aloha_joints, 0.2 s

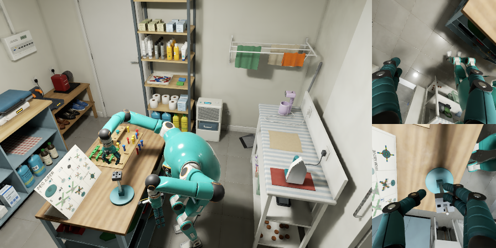R joints 129 55 -78 89 -67 98 82, 498 -90 1084, 0 2 -100, -96 30 1, 32, tips 0 -24 144, 12 26 146, -12 25 146. L joints 69 126 -24 112 -52 102 -66, 321 420 1129, 0 0 -100, 0 -100 0, 126, tips 0 75 145, 12 -74 147, -12 -74 147. Torso joints 421. Base. Camera 418 1154 2201, -28 -77 -58, -94 35 -2
[1.202, 2.207, -0.421, 1.951, -0.910, 1.782, -1.153, 1.00, 0.000, 0.075, 0.145, 0.012, -0.074, 0.147, -0.012, -0.074, 0.147, 2.247, 0.952, -1.359, 1.549, -1.164, 1.706, 1.425, 0.26, 0.000, -0.024, 0.144, 0.012, 0.026, 0.146, -0.012, 0.025, 0.146, 0.421, 0.000, 0.000, 0.000]

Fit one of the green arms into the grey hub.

[1.201, 2.207, -0.418, 1.951, -0.911, 1.784, -1.152, 1.00, 0.000, 0.075, 0.145, 0.012, -0.074, 0.147, -0.012, -0.074, 0.147, 2.185, 1.064, -1.370, 1.614, -1.198, 1.687, 1.389, 0.24, 0.000, -0.027, 0.145, 0.012, 0.026, 0.147, -0.012, 0.026, 0.147, 0.422, 0.000, 0.000, 0.000]
